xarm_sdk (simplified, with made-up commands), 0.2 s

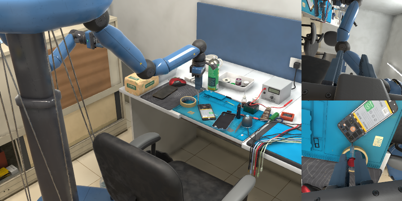R 435 -617 875, 0 0 -100, -98 21 0, 16. L 472 -111 1097, -35 -94 -1, -1 0 100, 35. Base. Camera -1325 -737 1774, 85 19 -49, 19 -98 -4
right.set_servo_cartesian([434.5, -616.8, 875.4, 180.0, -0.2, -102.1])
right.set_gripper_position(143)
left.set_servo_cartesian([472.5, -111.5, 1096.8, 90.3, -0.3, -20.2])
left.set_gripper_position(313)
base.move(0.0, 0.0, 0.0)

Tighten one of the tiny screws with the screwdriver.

right.set_servo_cartesian([434.7, -616.9, 879.0, 180.0, -0.2, -106.8])
right.set_gripper_position(4)
left.set_servo_cartesian([473.1, -112.4, 1096.7, 90.3, -0.2, -20.2])
base.move(-0.1, 0.0, 0.0)
